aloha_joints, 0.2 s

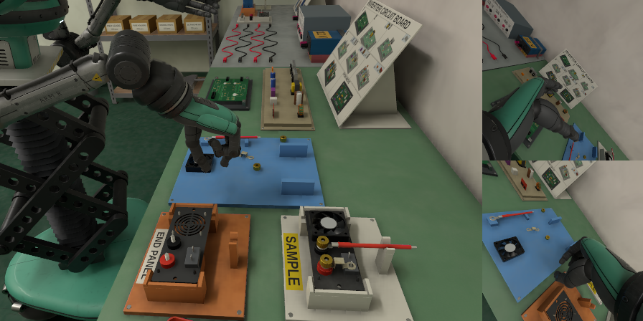R joints -21 39 40 118 61 -72 -17, 379 -461 83, 0 0 -100, 99 14 0, 9, tips 15 30 125, 15 63 126, 7 44 74, -10 40 66, -21 39 60. L joints 4 15 -23 144 6 -58 97, 448 10 267, 41 -88 -21, -88 -45 13, 96, tips 15 12 123, 21 -106 124, 4 -106 125, -13 -107 122, -28 -104 102. Torso joints 235. Camera 301 -926 399, 21 80 -56, 96 -27 -3
[0.065, 0.256, -0.406, 2.506, 0.102, -1.010, 1.685, 1.00, 0.015, 0.012, 0.123, 0.021, -0.106, 0.124, 0.004, -0.106, 0.125, -0.013, -0.107, 0.122, -0.028, -0.104, 0.102, -0.361, 0.682, 0.695, 2.058, 1.061, -1.265, -0.294, 0.09, 0.015, 0.030, 0.125, 0.015, 0.063, 0.126, 0.007, 0.044, 0.074, -0.010, 0.040, 0.066, -0.021, 0.039, 0.060, 0.235]

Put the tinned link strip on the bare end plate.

[0.065, 0.256, -0.406, 2.506, 0.103, -1.010, 1.685, 1.00, 0.015, 0.012, 0.123, 0.021, -0.106, 0.124, 0.004, -0.106, 0.125, -0.013, -0.107, 0.122, -0.028, -0.104, 0.102, -0.281, 0.773, 0.578, 1.998, 1.188, -1.267, -0.458, 0.02, 0.015, 0.033, 0.124, 0.016, 0.059, 0.125, 0.007, 0.044, 0.074, -0.010, 0.041, 0.065, -0.021, 0.039, 0.060, 0.235]
